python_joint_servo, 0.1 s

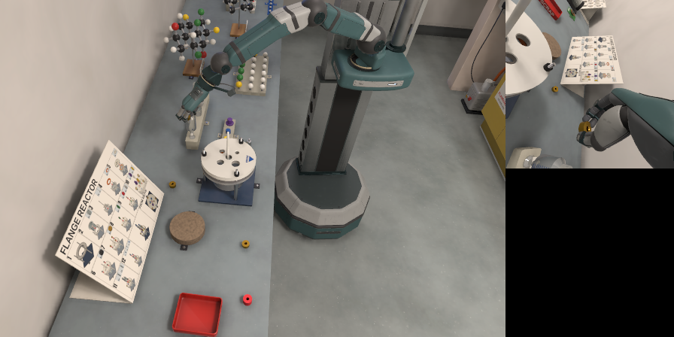R joints 69 56 61 21 -34, 329 -716 218, -25 -28 -93, 74 -67 0, 19, tips 15 30 124, 21 63 126, 4 64 126. Torso joints 700. Base. Camera 1437 -605 1173, -66 8 -74, 7 100 5
arm.servo_j([1.203, 0.971, 1.071, 0.361, -0.596])
arm.gripper.move(0.019)
arm.move_thumb(0.015, 0.030, 0.124)
arm.move_index(0.021, 0.063, 0.126)
arm.move_middle(0.004, 0.064, 0.126)
torso.move(0.700)
base.move(0.000, 0.000, 0.000)

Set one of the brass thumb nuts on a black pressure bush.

arm.servo_j([1.127, 0.978, 1.076, 0.349, -0.588])
arm.gripper.move(0.003)
arm.move_thumb(0.015, 0.040, 0.122)
arm.move_index(0.021, 0.058, 0.124)
arm.move_middle(0.004, 0.059, 0.124)
